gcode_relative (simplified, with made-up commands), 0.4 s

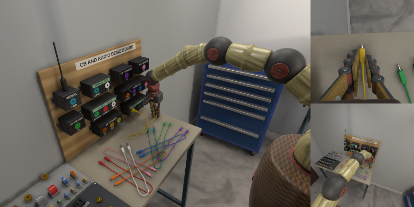R 828 -84 23, 4 -19 -98, -99 -10 -2, 10. Camera 158 736 743, 55 -66 -52, -77 -64 1

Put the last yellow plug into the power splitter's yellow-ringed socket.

G91 G1 X-3.3 Y1.6 Z12.5 A0.0 B0.0 C0.0 S0.0
